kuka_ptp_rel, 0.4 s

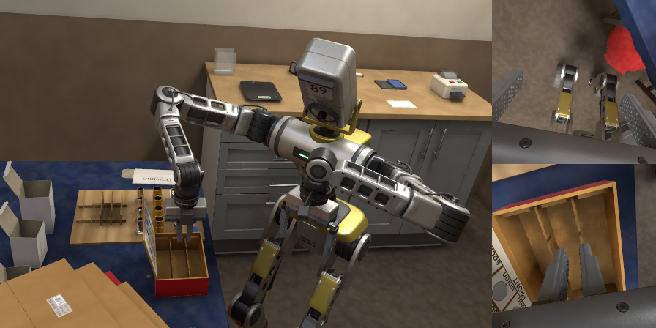R joints 110 47 -117 112 -82 74 13, 411 -198 94, 0 0 -100, -73 68 0, 14. L joints 111 42 -85 110 -68 102 -109, 376 148 263, 0 0 -100, 0 -100 0, 110. Torso joints 364. Base. Camera 1248 521 995, -72 -47 -50, -59 80 11

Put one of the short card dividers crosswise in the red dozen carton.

R: PTP_REL {A1 4.46, A2 17.12, A3 -4.00, A4 5.26, A5 -3.17, A6 3.42, A7 -10.81}
R: GRIP(24.1)
L: PTP_REL {A1 0.04, A2 0.02, A3 0.03, A4 -0.08, A5 0.05, A6 0.06, A7 -0.07}
